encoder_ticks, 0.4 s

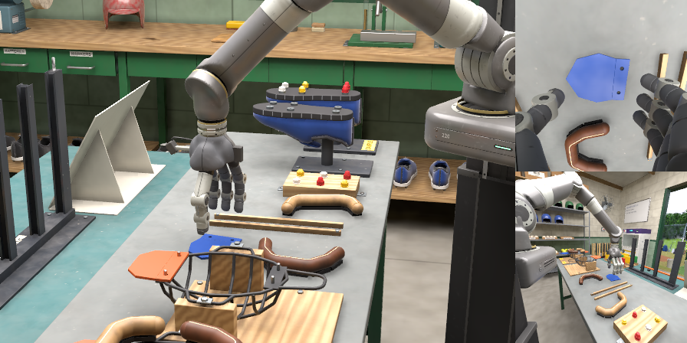R joints 17 52 -38 98 27 53 70, 463 -401 82, -2 0 -100, -93 -37 2, 103, tips 0 -65 176, 30 62 178, 0 62 178, -30 62 178. Torso joints 816. Base. Camera 1663 796 746, -71 -63 -32, -67 75 0
2239,2642,1621,3160,2357,2649,2847,103,0,-65,176,30,62,178,0,62,178,-30,62,178,816,0,0,2048

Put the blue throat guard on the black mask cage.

2243,2651,1626,3156,2364,2643,2845,104,0,-64,176,30,62,178,0,63,178,-30,62,178,816,0,0,2048
